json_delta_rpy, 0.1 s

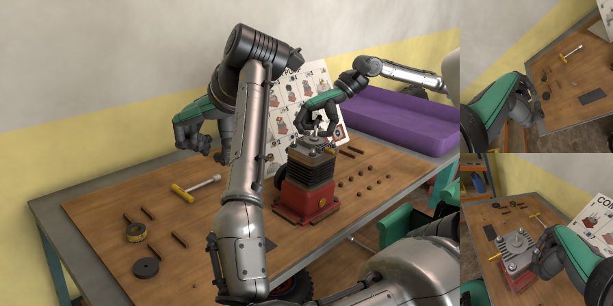R 503 -40 181, -25 36 -90, 80 60 2, 6, tips 18 32 106, 18 62 108, 7 43 74, -10 40 67, -21 39 60. L 415 341 284, 0 0 -100, -100 -9 0, 7, tips 18 -31 106, 18 -63 107, 6 -43 74, -10 -40 66, -21 -39 59. Base. Camera -26 659 578, 69 -56 -46, -63 -78 1

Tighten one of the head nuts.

{"right": {"grip": 0.05, "thumb": {"thumb_x": 0.0, "thumb_y": 2.6, "thumb_z": 0.0}, "index": {"index_x": 0.1, "index_y": -2.0, "index_z": 0.1}}}
